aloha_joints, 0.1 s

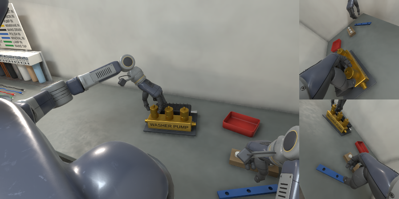R joints 76 49 -54 102 68 -92 -27, 448 -342 96, 0 0 -100, 84 54 0, 27, tips 15 25 124, 23 67 126, 6 68 126, -10 41 66, -21 39 59. L joints 27 79 -72 57 100 -75 -53, 596 91 107, 0 0 -100, -19 98 0, 38, tips 15 -20 125, 24 -73 126, 6 -73 126, -10 -40 66, -22 -40 59. Torso joints 589. Base. Camera -1 -334 594, 69 51 -51, 54 -84 -11
[0.463, 1.378, -1.262, 0.998, 1.745, -1.317, -0.925, 0.40, 0.015, -0.020, 0.125, 0.024, -0.073, 0.126, 0.006, -0.073, 0.126, -0.010, -0.040, 0.066, -0.022, -0.040, 0.059, 1.318, 0.855, -0.945, 1.779, 1.179, -1.613, -0.480, 0.28, 0.015, 0.025, 0.124, 0.023, 0.067, 0.126, 0.006, 0.068, 0.126, -0.010, 0.041, 0.066, -0.021, 0.039, 0.059, 0.589, 0.000, 0.000, 0.000]

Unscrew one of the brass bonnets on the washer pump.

[0.349, 1.402, -1.214, 0.781, 1.817, -1.504, -1.278, 0.33, 0.015, -0.022, 0.124, 0.023, -0.070, 0.126, 0.006, -0.070, 0.126, -0.010, -0.040, 0.066, -0.022, -0.040, 0.059, 1.319, 0.854, -0.945, 1.781, 1.179, -1.613, -0.480, 0.29, 0.015, 0.025, 0.124, 0.023, 0.067, 0.126, 0.006, 0.068, 0.126, -0.010, 0.041, 0.066, -0.021, 0.039, 0.059, 0.589, 0.000, 0.000, 0.000]
